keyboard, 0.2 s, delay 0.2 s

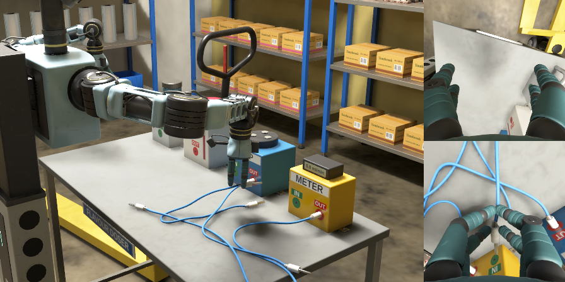R 66 660 1468, -5 100 0, 6 1 100, 0, tips 18 -4 130, 19 8 131, -19 14 131, -19 -13 131. L -422 540 2033, 0 100 0, 64 0 77, 112, tips 19 66 131, 19 -66 131, -19 -66 131, -19 66 131. Base. Camera 1568, 0 34 94, 100 1 0

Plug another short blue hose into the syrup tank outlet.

R> a27 w38 q9 l1
